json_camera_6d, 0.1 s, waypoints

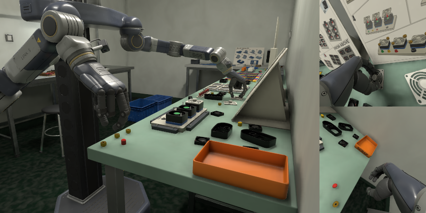R -111 36 511, -1 97 26, 88 13 -45, 23, tips 15 28 124, 24 66 126, 6 66 125, -10 40 66, -22 39 59. L 413 -60 1191, -1 97 26, -100 0 -3, 30, tips 15 -24 124, 24 -69 125, 6 -69 125, -10 -40 66, -21 -39 60. Base. Camera 267, 0 -97 -26
{"right": {"position": [-0.111, 0.036, 0.511], "rotation": [0.468, -0.224, 0.855, 0.884, 0.128, -0.450], "gripper": 0.023, "thumb": [0.015, 0.028, 0.124], "index": [0.024, 0.066, 0.126], "middle": [0.006, 0.066, 0.125], "ring": [-0.010, 0.040, 0.066], "little": [-0.022, 0.039, 0.059]}, "left": {"position": [0.413, -0.060, 1.191], "rotation": [0.033, 0.260, -0.965, -0.999, 0.003, -0.033], "gripper": 0.030, "thumb": [0.015, -0.024, 0.124], "index": [0.024, -0.069, 0.125], "middle": [0.006, -0.069, 0.125], "ring": [-0.010, -0.040, 0.066], "little": [-0.021, -0.039, 0.060]}, "base": [0.000, 0.000, 0.000]}

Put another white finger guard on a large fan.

{"right": {"position": [-0.112, 0.036, 0.511], "rotation": [0.468, -0.225, 0.855, 0.884, 0.128, -0.450], "gripper": 0.023, "thumb": [0.015, 0.028, 0.124], "index": [0.024, 0.066, 0.125], "middle": [0.006, 0.066, 0.125], "ring": [-0.010, 0.040, 0.066], "little": [-0.021, 0.039, 0.060]}, "left": {"position": [0.413, -0.060, 1.191], "rotation": [0.022, 0.260, -0.965, -1.000, -0.005, -0.024], "gripper": 0.026, "thumb": [0.015, -0.027, 0.124], "index": [0.024, -0.065, 0.125], "middle": [0.006, -0.065, 0.125], "ring": [-0.010, -0.041, 0.065], "little": [-0.021, -0.039, 0.060]}, "base": [0.000, 0.000, 0.000]}
